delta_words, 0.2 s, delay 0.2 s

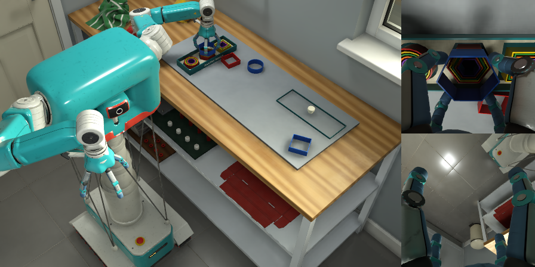R -286 1071 789, 0 100 0, 74 0 67, 126, tips 0 -73 123, 72 0 123, 0 72 123, -72 0 123. L 8 1380 1778, -1 100 1, 10 0 100, 73, tips 0 43 123, 43 0 123, 0 -44 123, -44 0 123. Base. Camera 1459, -1 75 67, 100 2 0

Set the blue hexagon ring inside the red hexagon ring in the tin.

R right 0t500500500 L down 17 away 1 tipaway 0 close 15t500495499i494501499m500506499r506501500
